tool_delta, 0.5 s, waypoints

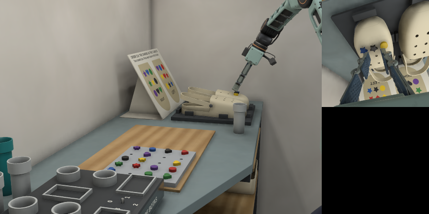R 335 280 1718, -44 89 13, -28 0 -96, 30. Base. Camera 401, 0 21 98, 100 0 0

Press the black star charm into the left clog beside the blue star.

R499499498500500500470
